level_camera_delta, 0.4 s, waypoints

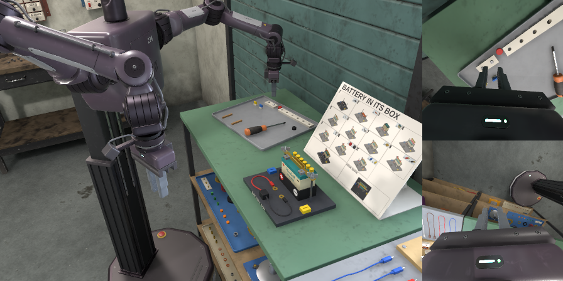R -163 520 646, 0 100 1, -67 -1 74, 21. L 240 732 1581, 0 100 0, -18 0 -98, 21. Base. Camera 814, -4 52 85, 100 8 0

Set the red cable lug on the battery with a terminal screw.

R500500501 L500554502501501500500 B500500500
